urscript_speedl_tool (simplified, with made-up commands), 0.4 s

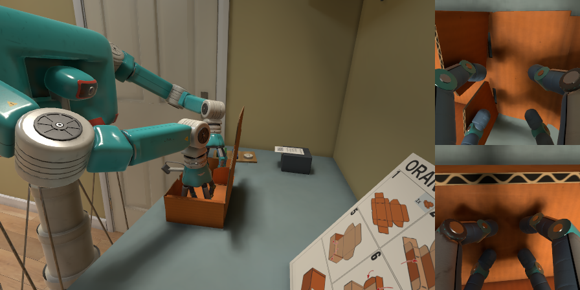R -43 356 563, 8 99 10, 81 -12 58, 33, tips 0 -22 122, 25 0 123, 0 25 123, -26 0 123. L -9 327 739, 2 95 -32, -56 28 78, 59, tips 0 36 123, 36 0 123, 0 -36 123, -36 0 124. Base. Camera 373, 1 30 95, 100 -2 0

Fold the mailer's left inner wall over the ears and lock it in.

right: speedl(in_tool([0.000, 0.000, 0.000, 0.00, 0.00, 0.00]), a=5)
right: rq_move(146)
right: set_thumb([0.000, -0.006, -0.001])
right: set_index([0.000, 0.000, 0.000])
right: set_middle([0.000, 0.000, 0.000])
right: set_ring([0.000, 0.000, 0.000])
left: speedl(in_tool([-0.043, 0.039, -0.081, 0.11, 0.12, 0.00]), a=5)
left: rq_move(193)
left: set_thumb([0.000, -0.043, 0.000])
left: set_index([-0.038, 0.000, 0.000])
left: set_middle([0.000, 0.036, -0.001])
left: set_ring([0.041, 0.000, -0.001])
set_base([0.000, 0.000, 0.000])
